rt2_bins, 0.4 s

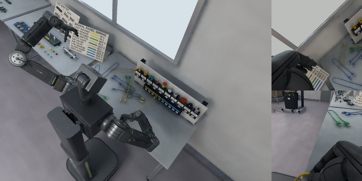R 298 -64 11, -58 7 -81, 12 99 0, 0, tips 15 34 105, 14 42 105, 5 38 52, -8 36 47, -18 35 43. L 289 444 587, 0 0 -100, -100 0 0, 81, tips 13 10 103, 18 -89 104, 3 -90 105, -11 -90 102, -24 -88 86. Base. Camera -248 -485 1390, 52 32 -79, 65 -75 13

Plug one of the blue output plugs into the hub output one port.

0 152 119 137 128 127 98 254 126 121 131 126 134 132 128 128 128 128 128 128 128 128 128 128 128 128 128 128 128 0 128 128 128 128 128 128 128 128 128 128 128 128 128 128 128 128 128 128
